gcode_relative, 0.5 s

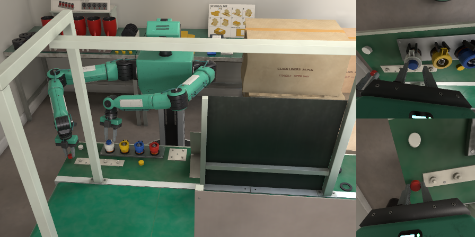R 556 -480 44, 0 -1 -100, 0 100 -1, 28. L 462 -273 96, 29 -7 -95, 25 97 0, 40. Base. Camera 1988 273 1293, -82 -9 -56, -10 100 -2

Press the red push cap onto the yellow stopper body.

T1 G91 G1 X-29.1 Y93.4 Z47.9 A0.0 B0.0 C0.0 S18.2
T2 G91 G1 X-4.2 Y115.5 Z9.5 A0.9 B3.3 C0.0 S39.8
